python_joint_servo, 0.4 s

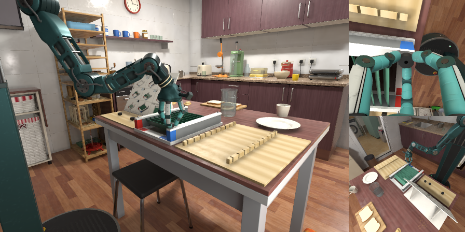R joints 51 23 91 20 -79 150, 408 -347 89, -1 0 -100, -95 32 1, 23, tips 0 -21 152, 17 10 152, -17 10 152. Torso joints 695. Base. Camera -55 -935 322, 61 75 -26, 77 -64 -2
arm.servo_j([0.892, 0.396, 1.585, 0.356, -1.385, 2.619])
arm.gripper.move(0.023)
arm.move_thumb(0.000, -0.021, 0.152)
arm.move_index(0.017, 0.010, 0.152)
arm.move_middle(-0.017, 0.010, 0.152)
torso.move(0.695)
base.move(0.000, 0.000, 0.000)

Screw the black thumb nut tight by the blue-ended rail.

arm.servo_j([0.926, 0.435, 1.520, 0.520, -1.487, 2.342])
arm.gripper.move(0.028)
arm.move_thumb(0.000, -0.024, 0.152)
arm.move_index(0.019, 0.011, 0.152)
arm.move_middle(-0.018, 0.011, 0.152)
